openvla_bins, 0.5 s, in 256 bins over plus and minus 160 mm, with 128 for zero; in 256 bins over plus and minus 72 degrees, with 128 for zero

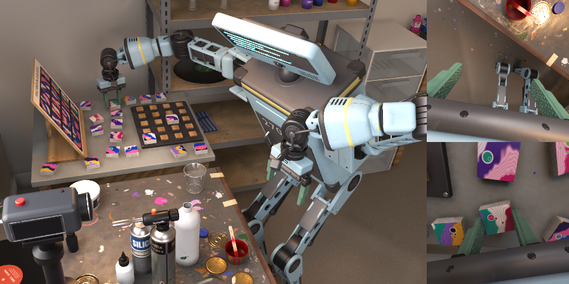R -435 -170 1929, -5 81 58, -83 29 -48, 45. L 200 128 1239, -6 80 59, -60 -50 62, 110. Base. Camera 1026, 5 -81 -58

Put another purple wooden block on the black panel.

134 110 116 128 132 131 77 128 128 128 128 128 128 255 128 128 128
